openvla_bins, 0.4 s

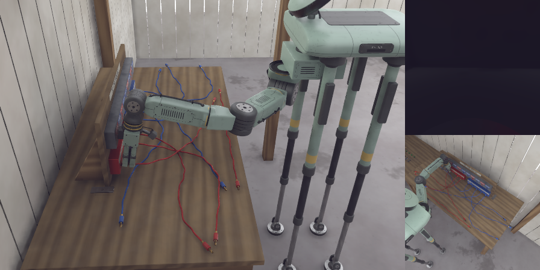R -266 93 1420, -19 82 54, -6 -55 83, 12. Base. Camera 938, 1 -83 -56

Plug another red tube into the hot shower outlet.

128 128 128 128 128 128 58 128 128 128
